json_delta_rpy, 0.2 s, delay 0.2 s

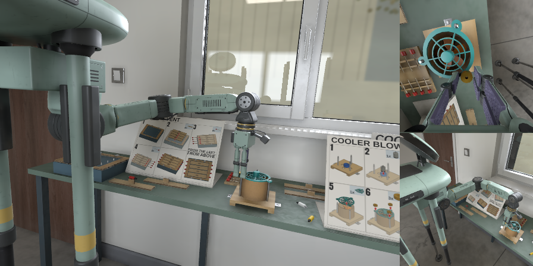R 530 -435 852, 0 0 -100, -98 20 0, 31. Base. Camera -302 -538 1114, 94 30 -16, 32 -95 6

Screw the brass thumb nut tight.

{"arm": {"position": {"x": -0.5, "y": -0.1, "z": 0.1}, "rotation": {"roll": 0.0, "pitch": 0.0, "yaw": -13.4}, "grip": 0.13}}
